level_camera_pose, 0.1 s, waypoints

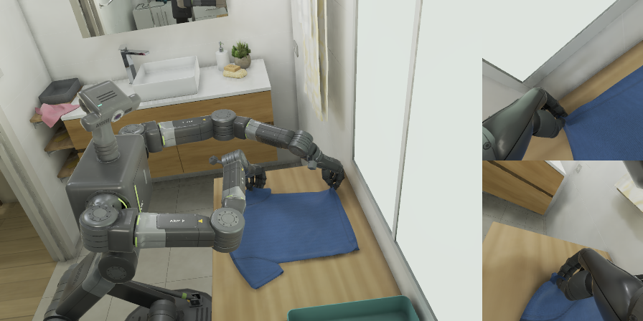R -88 928 1198, 0 100 0, 47 0 88, 0, tips 16 44 122, 20 58 125, 4 56 124, -13 53 122, -27 54 109. L 210 926 1150, 0 100 0, -100 0 -5, 0, tips 9 -49 121, 18 -55 126, 2 -57 127, -12 -47 122, -28 -50 109. Base. Camera 961, -8 55 83, 99 14 0
R478732549500600500547500588000t500500500i500500500m500500500r500500500l500500500 L552731538500600500400500495000t500500500i500500500m500500500r500500500l500500500 B500500500

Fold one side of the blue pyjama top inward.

R478727546500600499544501590000t503523488i500484494m501492497 L553730537500600500400500495000t510479488i502520491m503512495
